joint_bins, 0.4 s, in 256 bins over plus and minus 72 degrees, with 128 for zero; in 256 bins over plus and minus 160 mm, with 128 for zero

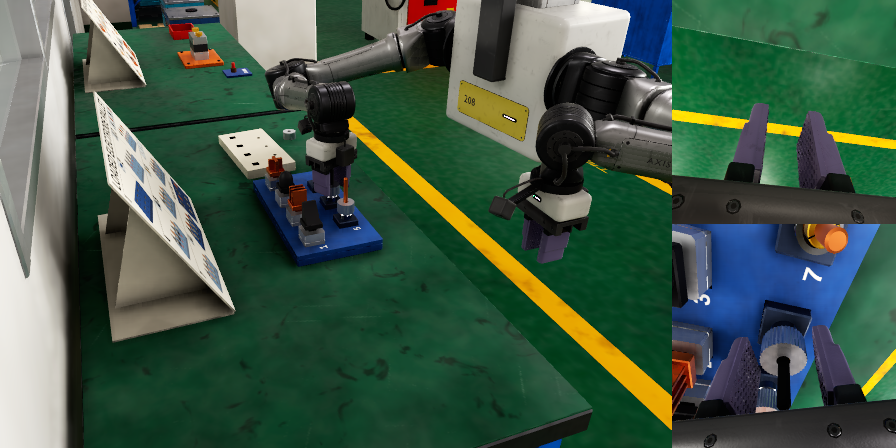R joints 71 30 -75 118 78 -102 159, 421 -77 71, 0 0 -100, -96 -28 0, 44. L joints 98 89 -91 136 96 -95 39, 321 390 150, 0 0 -100, -14 -99 0, 27. Torso joints 270. Base. Camera 951 906 630, -42 -76 -51, -88 48 0

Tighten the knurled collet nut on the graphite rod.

129 128 127 128 128 129 115 120 128 128 128 128 128 128 128 72 128 128 128 128
